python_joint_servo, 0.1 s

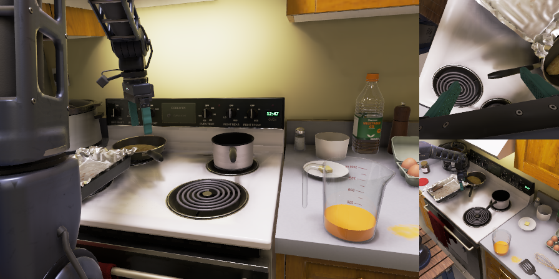R joints -7 11 9 114 -2 56 62, 696 75 188, 0 0 -100, 69 72 -1, 110. Camera -35 -348 394, 91 28 -30, 27 -96 -5
arm.servo_j([-0.130, 0.186, 0.160, 1.993, -0.039, 0.970, 1.076])
arm.gripper.move(0.110)

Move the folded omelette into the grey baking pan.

arm.servo_j([-0.202, 0.296, 0.132, 1.875, -0.048, 0.979, 1.383])
